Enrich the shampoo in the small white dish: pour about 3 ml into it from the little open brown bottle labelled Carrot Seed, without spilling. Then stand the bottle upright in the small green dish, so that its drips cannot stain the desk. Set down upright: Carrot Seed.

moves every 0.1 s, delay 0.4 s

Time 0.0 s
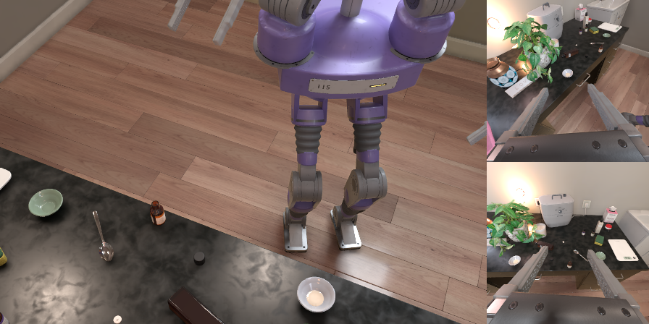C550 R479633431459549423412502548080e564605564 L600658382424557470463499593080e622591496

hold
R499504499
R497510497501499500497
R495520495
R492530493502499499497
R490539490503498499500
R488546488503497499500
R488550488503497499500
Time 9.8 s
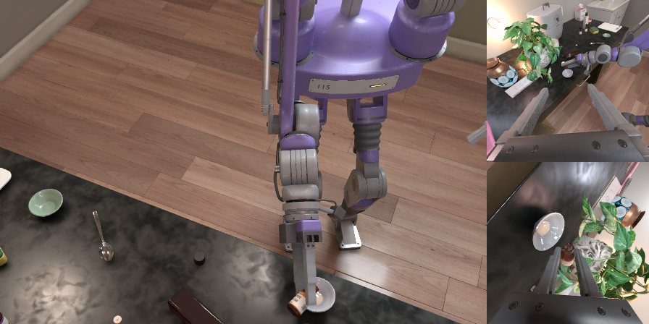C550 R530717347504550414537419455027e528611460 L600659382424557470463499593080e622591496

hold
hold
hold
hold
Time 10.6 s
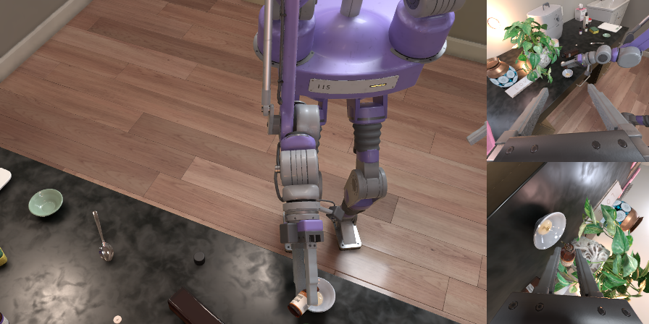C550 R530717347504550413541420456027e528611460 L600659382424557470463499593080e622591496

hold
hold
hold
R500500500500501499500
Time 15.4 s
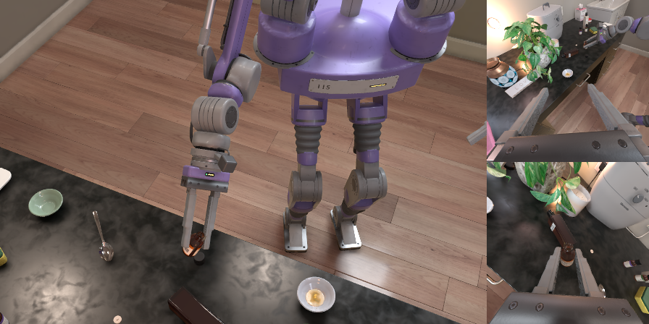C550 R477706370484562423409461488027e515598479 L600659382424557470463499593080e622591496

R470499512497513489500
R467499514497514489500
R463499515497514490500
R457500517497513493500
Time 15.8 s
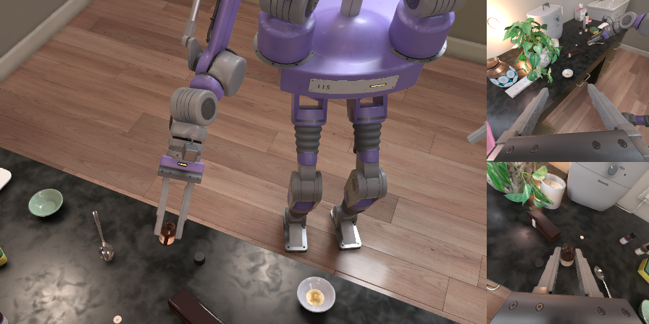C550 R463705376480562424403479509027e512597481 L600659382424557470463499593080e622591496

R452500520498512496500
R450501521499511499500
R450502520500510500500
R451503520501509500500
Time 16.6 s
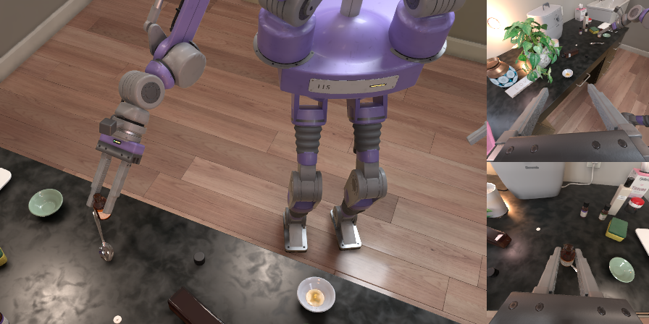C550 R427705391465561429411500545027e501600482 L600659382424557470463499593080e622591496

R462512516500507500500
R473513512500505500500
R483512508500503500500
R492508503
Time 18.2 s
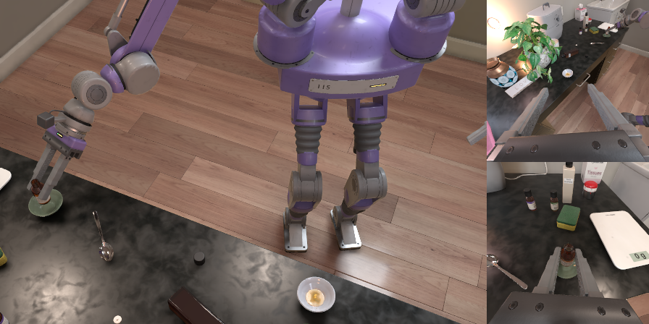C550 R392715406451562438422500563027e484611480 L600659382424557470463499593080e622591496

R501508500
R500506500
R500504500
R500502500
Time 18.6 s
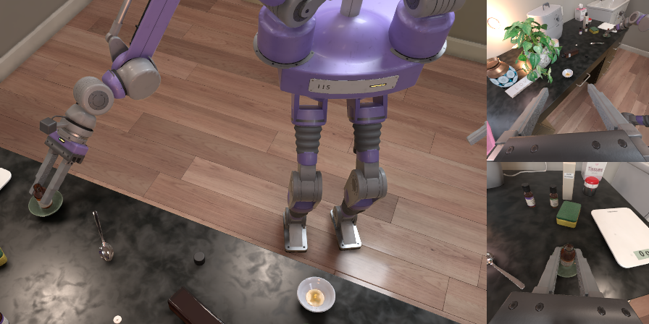C550 R392720406451562438422500562027e482613479 L600659382424557470463499593080e622591496

hold
hold
R500500500
hold
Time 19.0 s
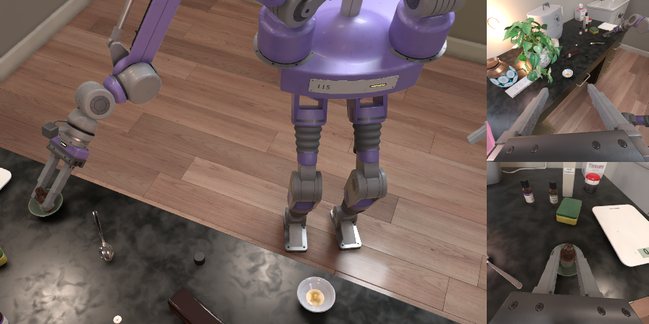C550 R392722406451561438422500563027e480615478 L600658382424557470463499593080e622591496

hold
hold
R500500500500500500512
hold
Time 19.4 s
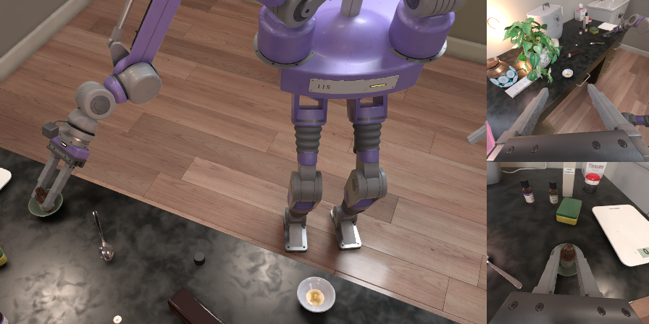C550 R392722406451562438422500562027e480615478 L600659382424557470463499593080e622591496

hold
hold
R501499501
R503496503
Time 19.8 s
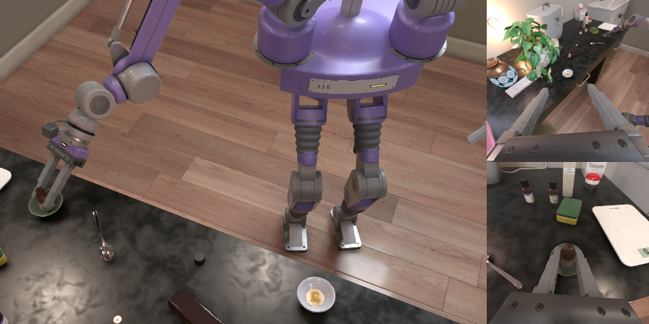C550 R392722406451562438422500562033e480615478 L600659382424557470463499593080e622591496

R505492506500500500511
R508486510
R510479513500500500537
R511473515
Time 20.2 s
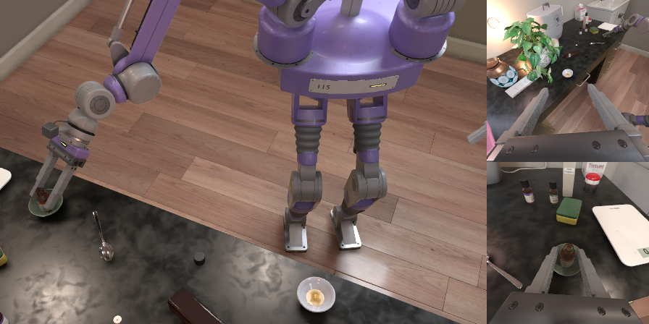C550 R392722406451562438422500562039e481615478 L600659382424557470463499593080e622591496

R511471515500500500525
R510473512
R508478509
R505485506
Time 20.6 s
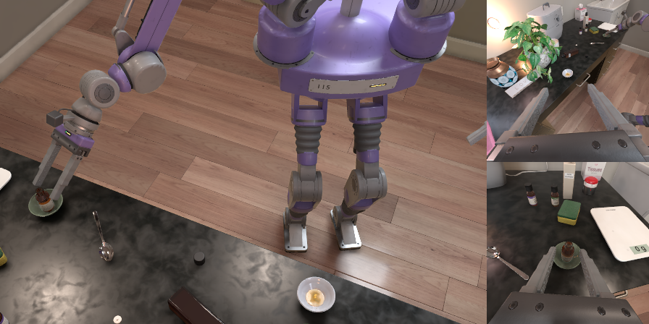C550 R395716410451562438422500563055e485609481 L600659382424557470463499593080e622591496

R503491504
R501496502
hold
hold
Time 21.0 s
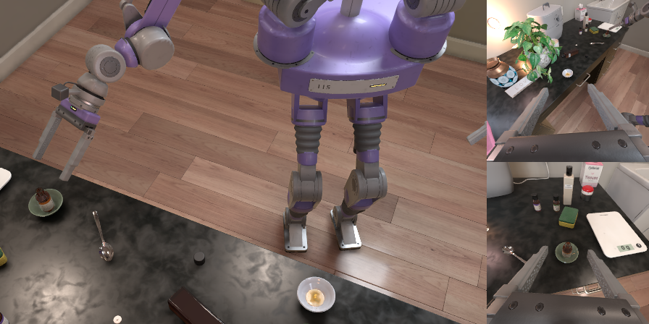C550 R400704416451562439422500563080e494600488 L600659382424557470463499593080e622591496

hold
hold
hold
hold
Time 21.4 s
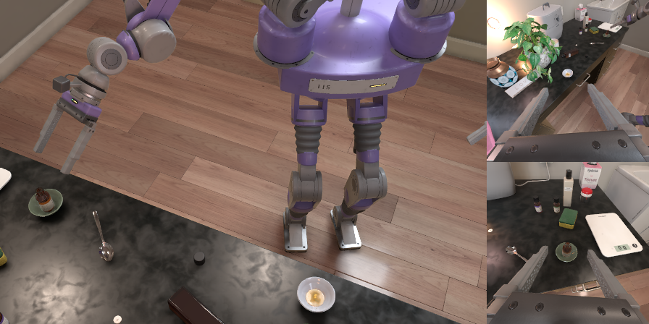C550 R401702417451562439422500563080e495598489 L600659382424557470463499593080e622591496

hold
hold
hold
hold
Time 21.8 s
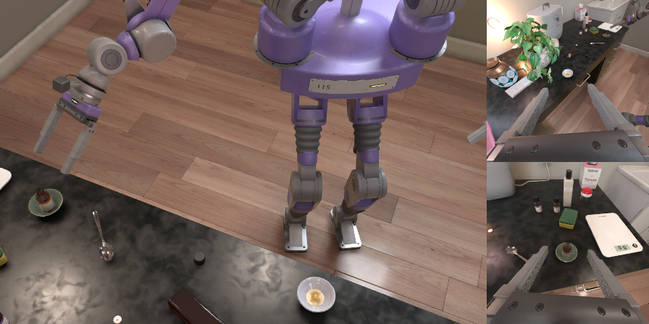C550 R401702417451562438422500563080e495599489 L600659382424557470463499593080e622591496

hold
hold
hold
hold
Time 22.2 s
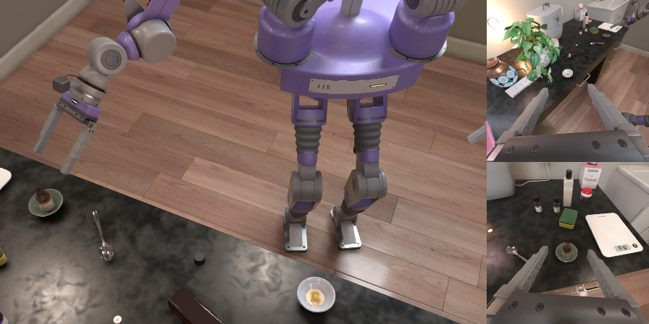C550 R400702417451562438422500563080e495599489 L600659382424557470463499593080e622591496

hold
hold
hold
hold
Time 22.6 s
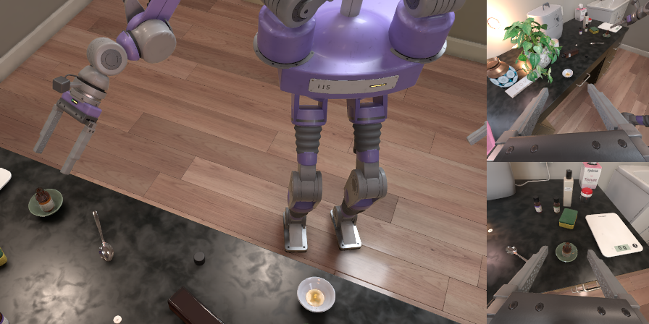C550 R400702417451562438422500563080e495599489 L600659382424557470463499593080e622591496

done
